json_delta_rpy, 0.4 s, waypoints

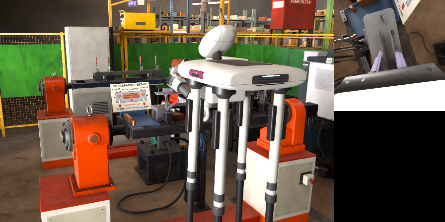R 863 -32 1184, 7 51 -86, 99 -13 0, 30. Base. Camera -1309 882 1602, 90 -36 -24, -37 -93 0

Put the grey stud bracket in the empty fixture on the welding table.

{"arm": {"position": {"x": -17.9, "y": -31.3, "z": -47.2}, "rotation": {"roll": 0.2, "pitch": 0.2, "yaw": 7.1}, "grip": 0.00}, "base": {"forward": 0.0, "left": 0.1, "turn_left": 0.0}}
